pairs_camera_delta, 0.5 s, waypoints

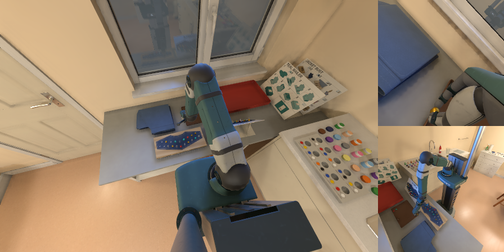R -41 -45 1014, 0 51 86, -35 -81 48, 2, tips 15 35 124, 16 59 125, 6 44 68. Base. Camera 933, 0 -51 -86

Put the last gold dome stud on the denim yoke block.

position x=-91 y=+75 z=-43 rotation rx=+0.0 ry=-7.0 rz=-12.0 grip=-2 thumb thumb_x=+2 thumb_y=+5 thumb_z=-1 index index_x=+1 index_y=-4 index_z=-1 middle middle_x=+0 middle_y=+0 middle_z=+0 | base forward=+0 left=+0 turn_left=+0.0
